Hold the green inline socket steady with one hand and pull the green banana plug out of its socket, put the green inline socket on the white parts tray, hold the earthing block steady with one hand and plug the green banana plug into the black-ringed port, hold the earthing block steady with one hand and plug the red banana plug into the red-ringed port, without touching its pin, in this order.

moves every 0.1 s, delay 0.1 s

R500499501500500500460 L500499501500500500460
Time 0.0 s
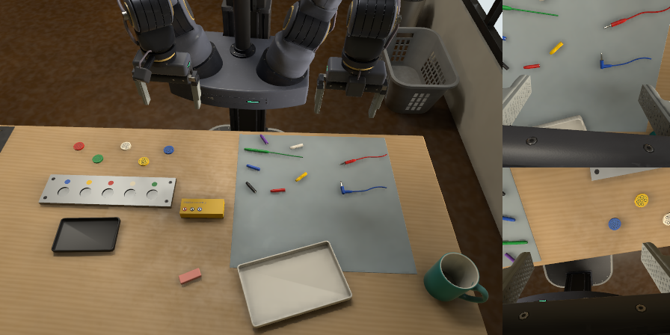C554 R454649405500600500401500512110e419574474 L552648396500600500599500488110e567573471

R501500500501502500460 L497501502500502499460
R502501498502505500460 L492505504501506498460
R503503495504509500460 L486509507502511497500
R505504493506513500460 L482512509503514496500
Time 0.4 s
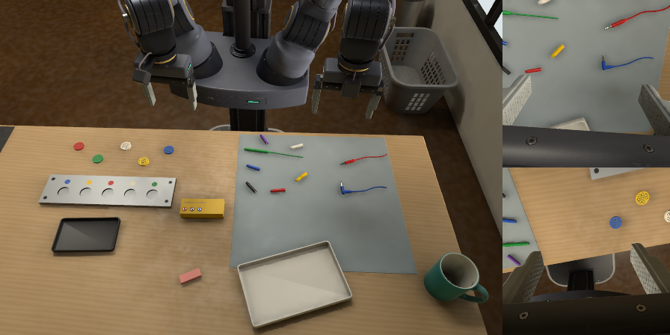C554 R454649404500600502401500517081e419574472 L550649397502600501598498482107e567573471

R507505491507516500460 L479514510504517495460
R507505490508517500468 L477515510504518495460
R507505490508517499500 L477515510504519494460
R508505491508517499500 L476516511504519494460
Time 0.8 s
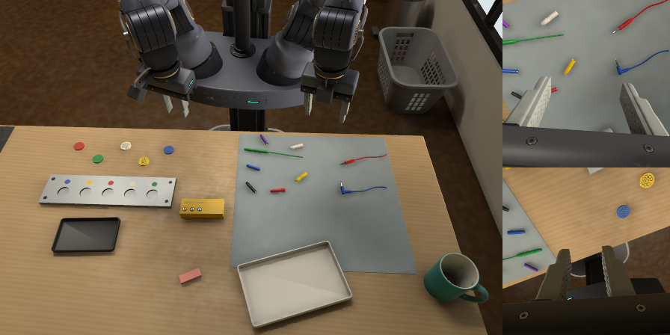C554 R457652400502599514409496541027e424578461 L540656401511599505589493456063e564573466

R508505491507517500500 L477516511504519495461
R508505490508517500500 L477516511504519495500
R508504490508517500500 L477515510504518495500
R508505490508517499500 L475516510504519494500
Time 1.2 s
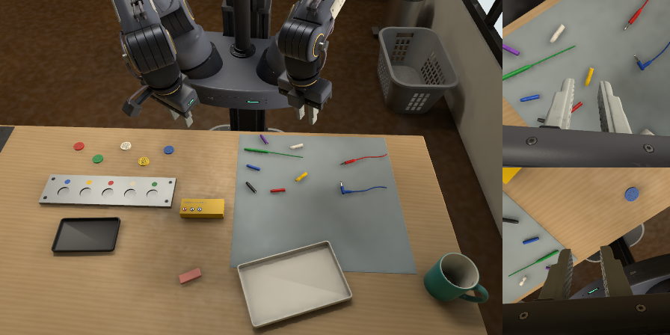C554 R460654396507597523419492558027e427581455 L532662405519598507576490436024e562574462

R508505490507517499500 L474517510505519494500
R508505490507517500500 L474517511504518495500
R508504490508517500500 L473518511504518495500
R509504489508517500500 L471519512504519495500
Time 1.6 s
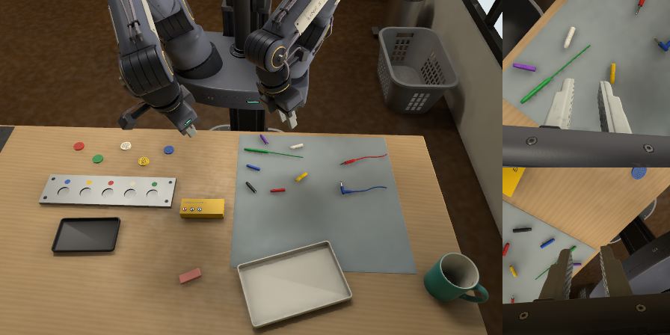C554 R464656391515594532438483577027e431588445 L521670409530595506553489416024e553576452

R508505489508517499500 L469520512504519494500
R508505489508518499500 L468521513504519494500
R508505490507517500500 L469521512504518495500
R508504491507516500500 L469521511504518495500
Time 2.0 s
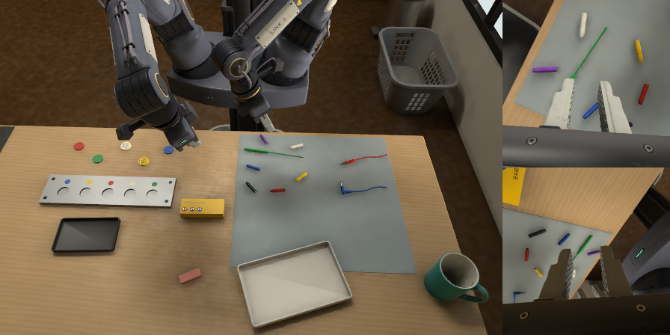C554 R467658386523590537456476586027e433593440 L510677413538592503531490405024e545579445

R508503492506514500500 L471522511504519495500
R505502493505511499500 L476524509504519495500
R504501496503507500500 L485526506504519495500
R502500499501503500500 L494527504504518495500
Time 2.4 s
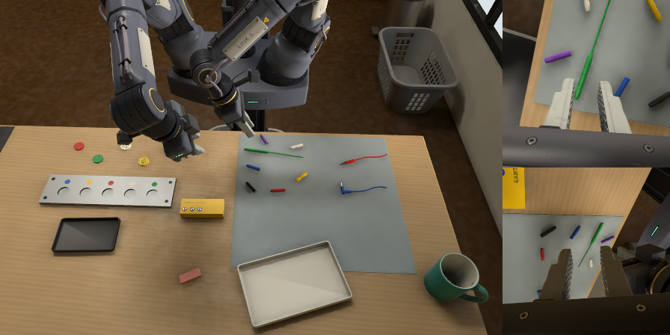C554 R469659383530587540472468591027e434598436 L499687417545589497504495400024e531584438

R501500501 L501525502503515496500
L505522500503512497500
L506515499502508498500
hold
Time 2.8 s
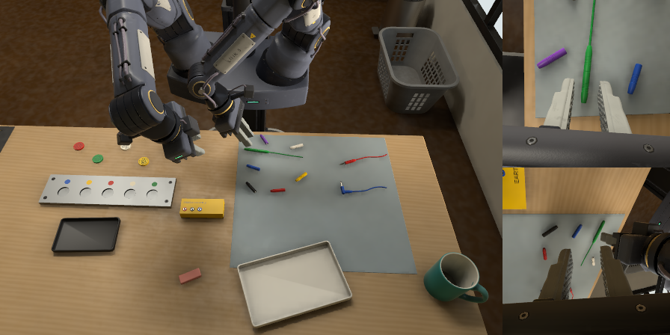C554 R470659382530587540473468591027e434598435 L499697417549587492484500401024e524589433

hold
L500499501
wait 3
R501499502
L501499501
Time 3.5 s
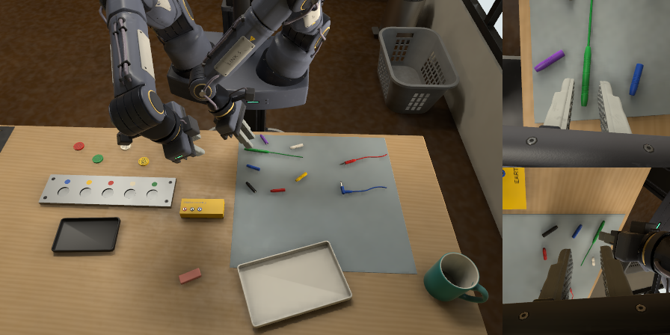C554 R470659382530587540473468591027e434598435 L500698417549587491482500402024e524590432

hold
hold
L500500501
L502505501
L504512501
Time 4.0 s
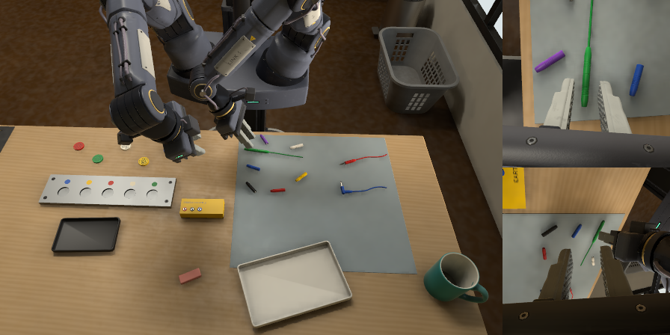C554 R470659383530587540473468591027e434598435 L500698417549587491482500402024e524590432

L505516500
L504516500
L502512501
L501508501
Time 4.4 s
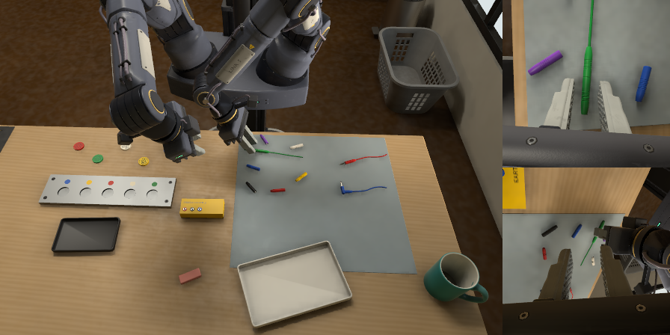C554 R470659383530587540473468591027e434598435 L501704417549587491482500402024e522593430

hold
hold
hold
L500500501499500500476
hold
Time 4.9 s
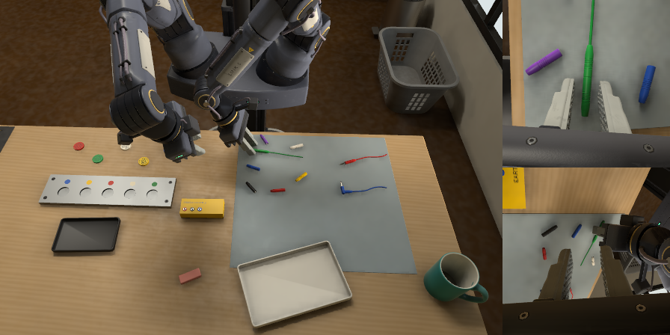C554 R470659383530587540473468591027e434598435 L501706417549587491482500402024e521594429

hold
hold
hold
hold
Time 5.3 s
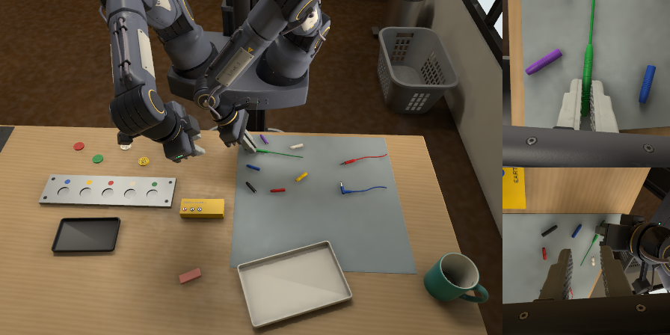C554 R470659383530587540473468591027e434598435 L501706417549586491482499402008e521594429

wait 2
R502505504 L500493501
R505512507 L500485500499500499500
R508519510 L499478499497501497500
R509522511 L497475497494502494500
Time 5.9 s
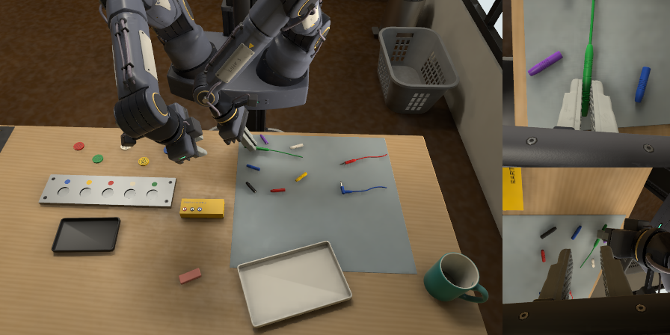C554 R471663384530587540473468591027e434598436 L501702417550586490482499402008e522592430

R507521510 L493476493491503491500
R505516508 L489480489489503489500
R503509505 L485486485487504487500
R502503503 L482490484486505487500e463514503
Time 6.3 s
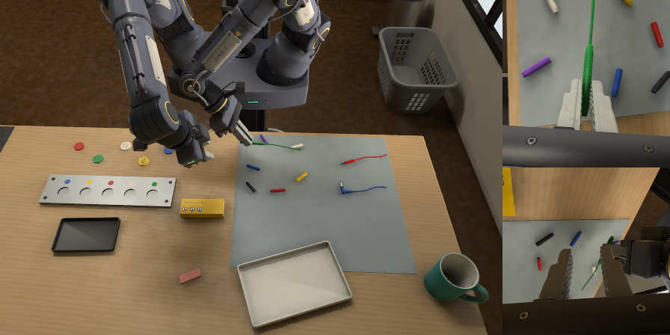C554 R474671388530587540473468591027e434597436 L497693412561575475476487404008e513591436

L481492484486505487500
L480492483486505487500
L481492484486505486500
L481492484486505487500
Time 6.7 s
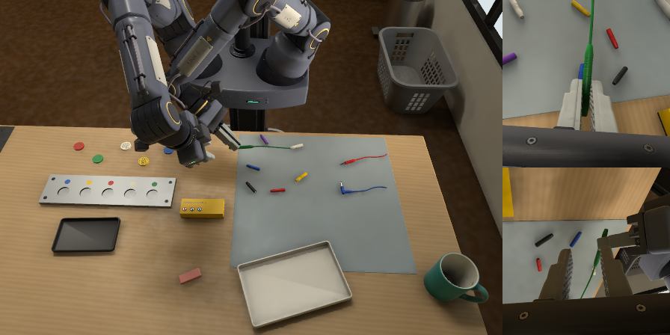C554 R474671388530587540473468591027e434597436 L489690405571556457466474410008e497598438

L480492484486505487500
L479492484486505487500
L479492485486505487500
L480491485486505487500
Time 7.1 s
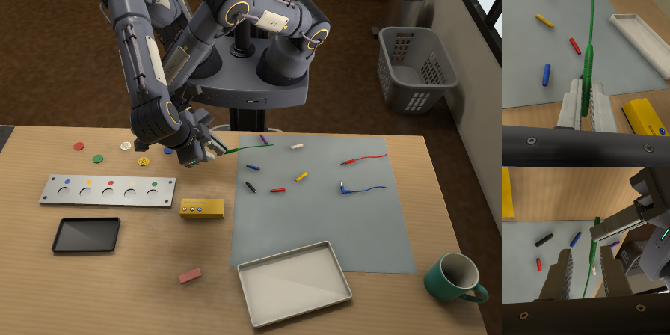C554 R474671388530587540473468591027e434597436 L481687399576536445457465417008e487605442

L480491485487505487500e471527515
L481492486488504488500e472526519
L484493489490504490500e476522519
L489494493492503493500e483517514
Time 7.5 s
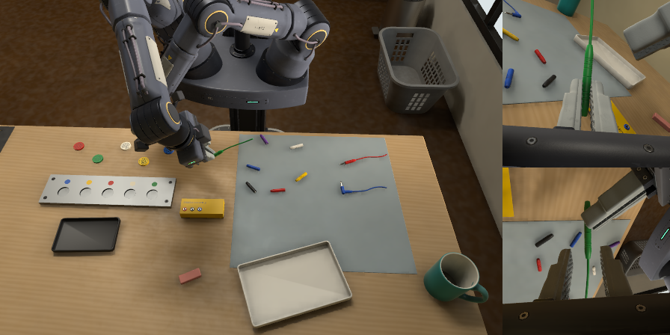C554 R474671388530587540473468591027e434597436 L473684393577512437446460427008e475615448

L494496496495502496500e490511508
hold
hold
hold
hold
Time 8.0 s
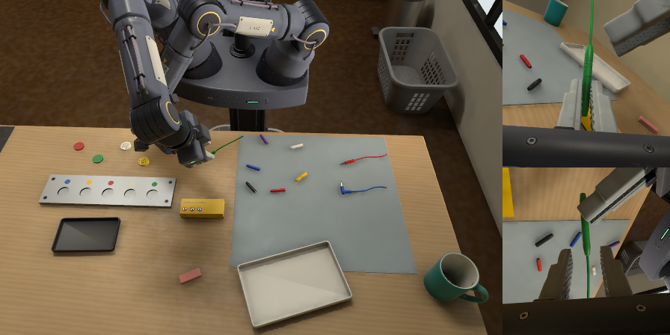C554 R474671388530587540473468591027e434597436 L470683391575504434442458430008e470620452

hold
L502499501
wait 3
R503505503
R505510506501500500500
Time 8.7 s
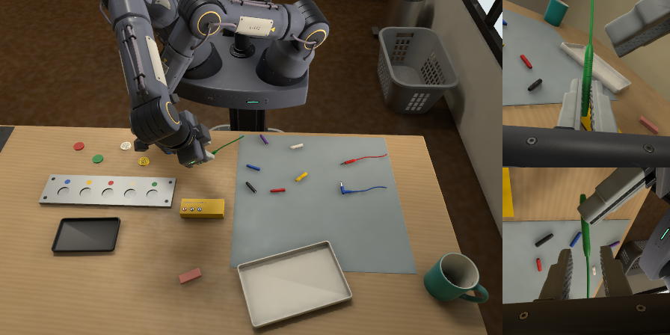C554 R474671388530587540473468591027e434597436 L471683391575504435442458430008e471620452

R507513508
R507513508
R506511506
R504508505
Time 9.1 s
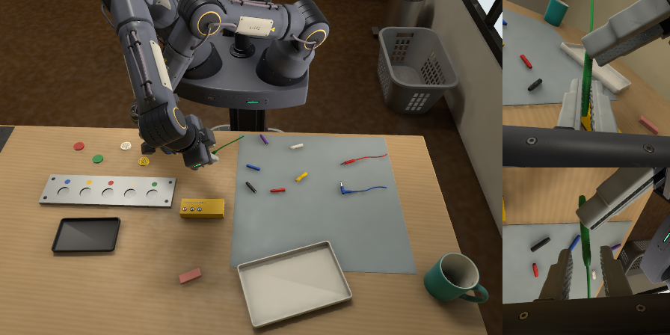C554 R476677390530586541473467590027e435597436 L471683391575504435442458430008e471620452

hold
R501501502
hold
R501500501500500499472
hold
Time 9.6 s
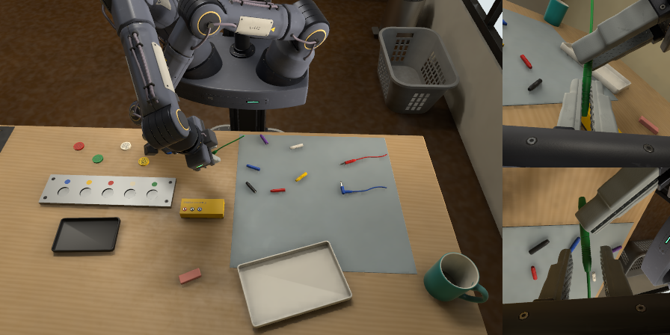C554 R477678391531586541473467590027e435597436 L471683391575504435442458430008e471620452

R501499501500500500500
hold
hold
hold
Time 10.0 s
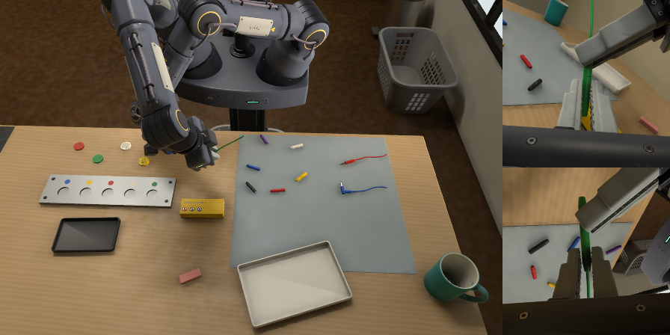C554 R477678391531586541472467590008e435598436 L471683391575504434442458430008e471620452

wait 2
R501498500
R503497500
R504495500
R506493500
R507491500
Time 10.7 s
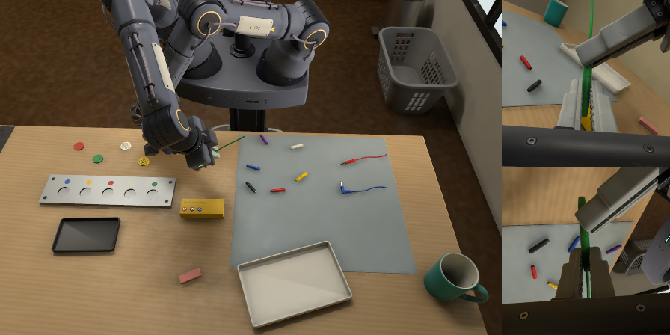C554 R477678391531586541473467590007e435598436 L471682391576504435442458430008e471619452

R509490500 L499502502
R511487500
R511486499
R510488500
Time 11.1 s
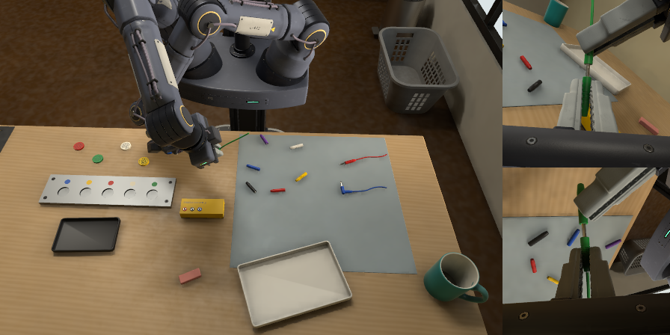C554 R480675391531586541473467590007e436597436 L471683391576504435442458430008e471620452

R508491500
R505494500
R502498501
hold
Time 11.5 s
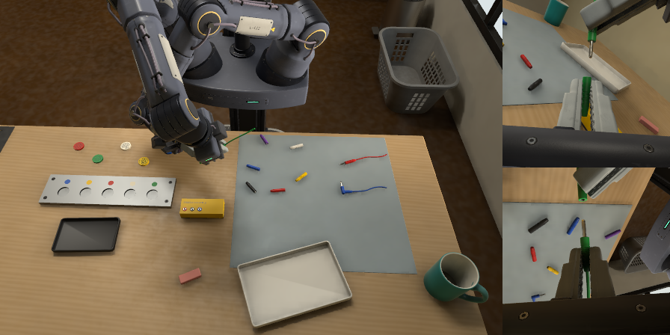C554 R483671390531586541473467590007e438597436 L471683391575504435442458430008e471620452

hold
R500494499
R500489496500501499500
R496488491499502497500
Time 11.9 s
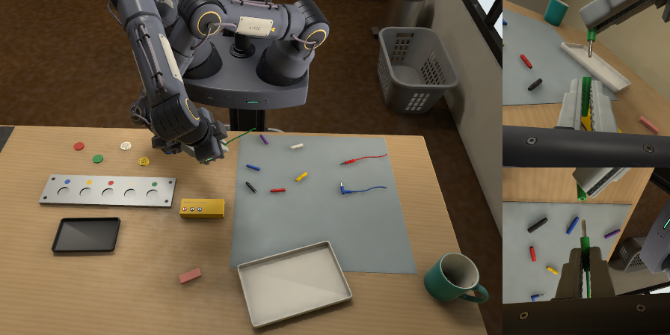C554 R483670390531586541472467590007e438597437 L471683391575504435442458430008e471620452

R490492487498502494500
R481500484497504490500 L501500500
R475506480496505486500 L503500498501500501500e499499503
R469512478496506483500 L508500492503500502500e501494503
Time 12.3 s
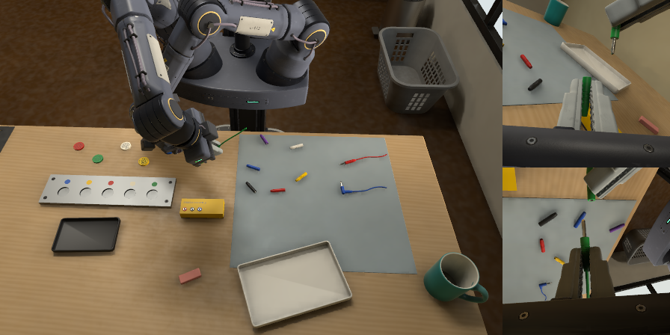C554 R479668385539584537473472592007e434598436 L471683391575504434442458430008e471620452

R467515477495507483500 L514500485506500504500e508488496
R465517476495507483500 L522502475509500507500
R463518475495506483500 L528504467512500509500
R463519474496506484500 L532504462514499511500
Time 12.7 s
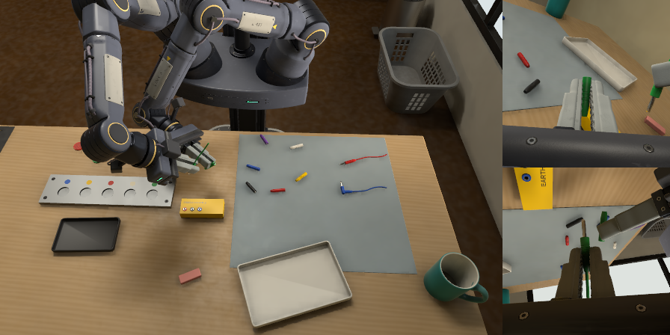C554 R465674375561574528476484596007e419605433 L476684385575513435444461427008e474615450

R464520475496506485500 L534503460515499512500
R474520480496506485500 L534503460514500512500
R484521485496506486500 L534503460514500511500
R496518492497505489500 L533503461514500510500
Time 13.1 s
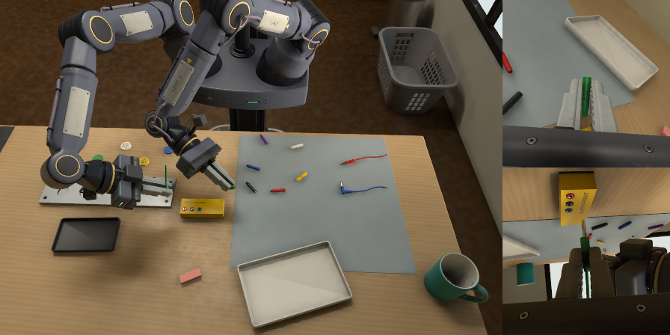C554 R450682365578560518482494598007e408621429 L489685368572537441450468419008e489607438

R503514497497503492500 L533502461514500511500
R505508500498502495500 L534502461513500511500
L534502460513500510500
L533503461512500509500
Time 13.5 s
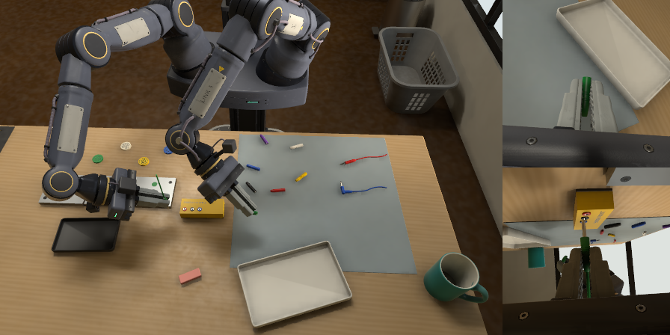C554 R450688363586550511487500599007e404628428 L502687352565558451455478414008e505604427

L533503460512500510500
L533503461512500510500
L531504463512501510500
L526508469511501509500
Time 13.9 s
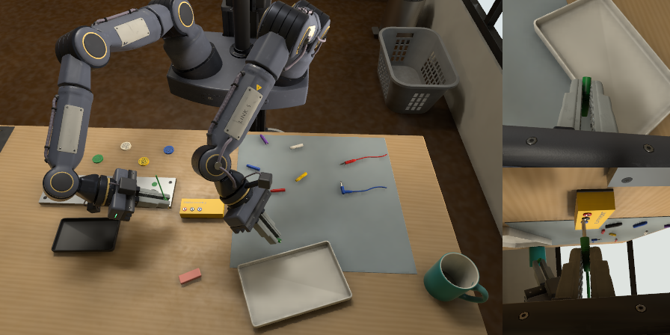C554 R450688363586549511487500599007e403628429 L515688335557574464457488410008e518611418

L520512477510500508500
L512515487509500507500
L506514495507500506500
L502508500
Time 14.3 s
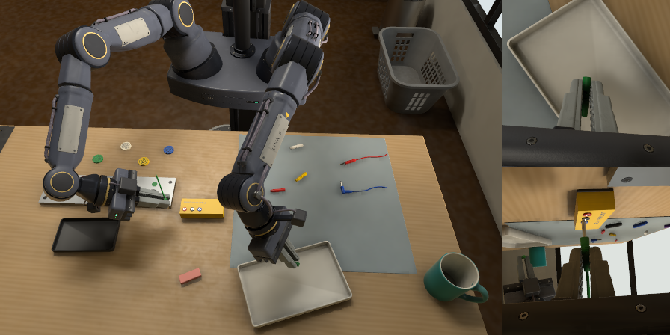C554 R450688363586550511487500599007e403628429 L523694325546586477458498409008e525626409

L501503501
hold
hold
hold
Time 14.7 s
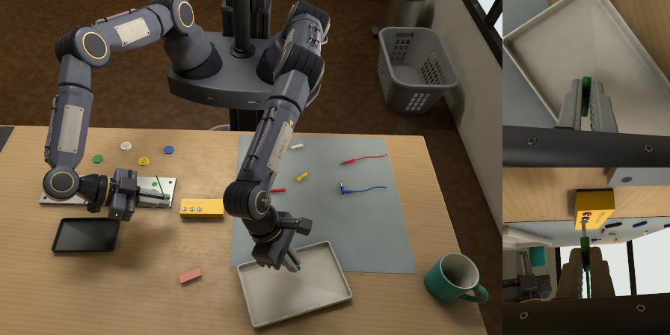C554 R450688363586550511487500599007e403628429 L524695324545587478458499409008e525627409

hold
L500498502
hold
L500499501
L500500501
R501499501
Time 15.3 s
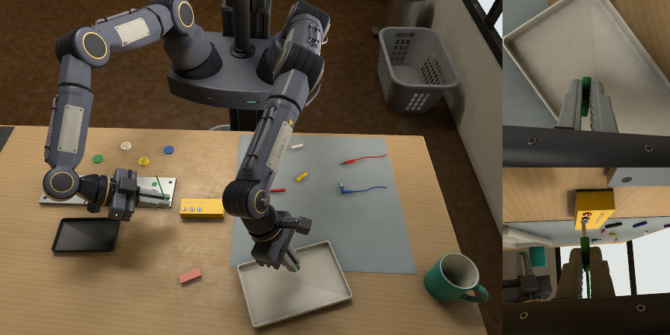C554 R450688363586550511487500599007e403628429 L523695324545587478458499409008e525627409

hold
L501506502
L501514501
L501519501
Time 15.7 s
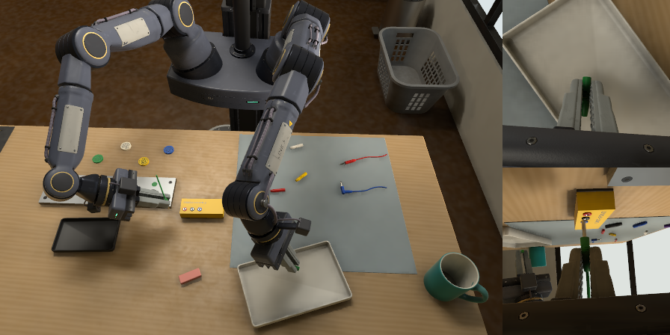C554 R450688363586550511487500599007e403628429 L523697325545587478458499409008e525627409

L501519501
L501514502
L501509502
L500504501
